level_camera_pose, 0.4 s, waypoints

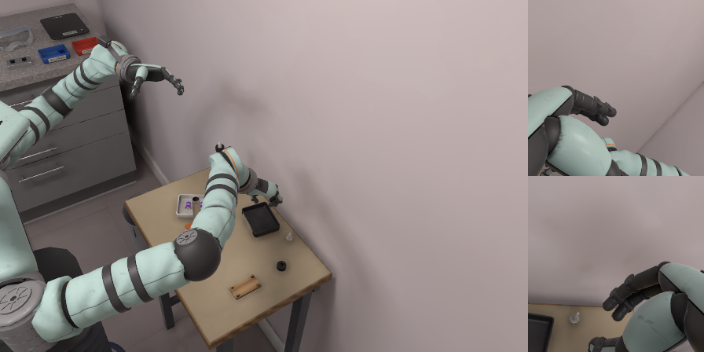R 44 891 820, -2 97 26, 100 3 -4, 27, tips 12 20 104, 20 59 105, 6 59 105. L -211 589 865, 26 4 -96, -97 3 -26, 81, tips 13 10 103, 18 -89 104, 3 -89 105. Base. Camera 1905, 3 70 72, 100 -5 0
R511723455498597526600503496027t500500500i500500500m500500500 L447647466526504404403503474081t500500500i500500500m500500500 B500500500

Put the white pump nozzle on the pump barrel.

R534742453494591541599500514026 L447647466526505404403503474081
